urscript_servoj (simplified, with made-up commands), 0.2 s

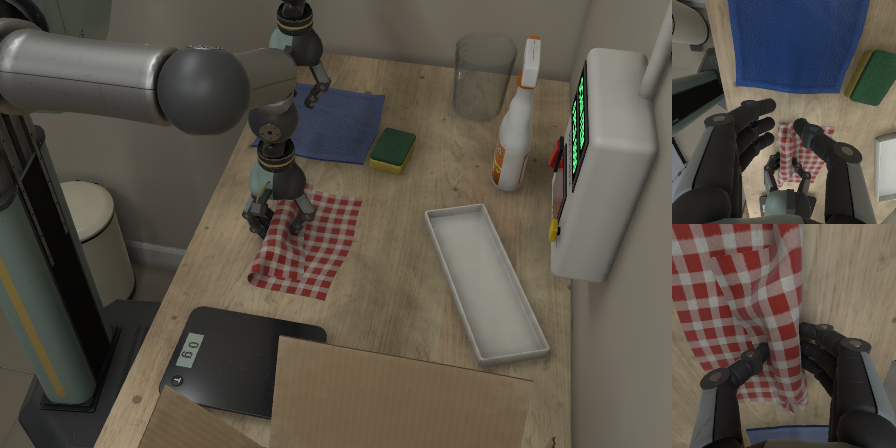R joints 103 24 -124 116 -59 -2 9, 431 -111 23, 0 0 -100, -98 18 0, 31, tips 0 -24 144, 23 24 146, 0 25 146, -23 26 146. L joints 113 25 -113 118 -69 13 -9, 444 94 141, 0 0 -100, 98 -18 0, 21, tips 0 20 145, 23 -18 147, 0 -18 146, -23 -18 146. Torso joints 808. Base. Camera 585 -1013 966, -5 69 -72, 100 7 0
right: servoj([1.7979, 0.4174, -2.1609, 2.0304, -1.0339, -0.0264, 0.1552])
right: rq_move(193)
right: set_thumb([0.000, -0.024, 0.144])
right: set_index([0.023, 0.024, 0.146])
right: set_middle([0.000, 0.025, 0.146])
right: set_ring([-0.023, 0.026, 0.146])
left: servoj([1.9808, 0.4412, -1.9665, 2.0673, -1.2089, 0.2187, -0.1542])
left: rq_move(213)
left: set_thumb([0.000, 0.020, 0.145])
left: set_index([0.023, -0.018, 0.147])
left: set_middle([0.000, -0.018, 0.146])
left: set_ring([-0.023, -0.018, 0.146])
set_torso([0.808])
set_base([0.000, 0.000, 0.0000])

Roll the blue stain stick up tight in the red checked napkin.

right: servoj([1.8146, 0.4189, -2.1623, 1.9637, -1.0293, 0.1107, 0.0967])
right: rq_move(223)
right: set_thumb([0.000, 0.003, 0.132])
right: set_index([0.023, 0.008, 0.142])
right: set_middle([0.000, 0.009, 0.142])
right: set_ring([-0.023, 0.010, 0.142])
left: rq_move(212)
left: set_middle([0.000, -0.019, 0.146])
